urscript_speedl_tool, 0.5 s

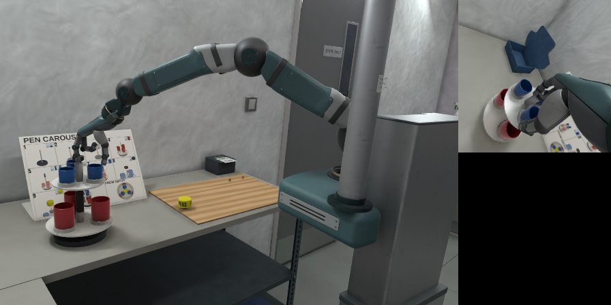R -386 304 1046, 0 100 1, -98 0 20, 42, tips 15 10 124, 19 90 125, 6 43 74. Camera 564, 2 24 97, 100 -7 0

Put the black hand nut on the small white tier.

speedl(in_tool([0.010, -0.058, 0.001, -0.01, 0.00, -0.01]), a=5)
rq_move(147)
set_thumb([0.000, 0.000, 0.000])
set_index([-0.005, -0.013, 0.001])
set_middle([0.000, 0.000, 0.000])
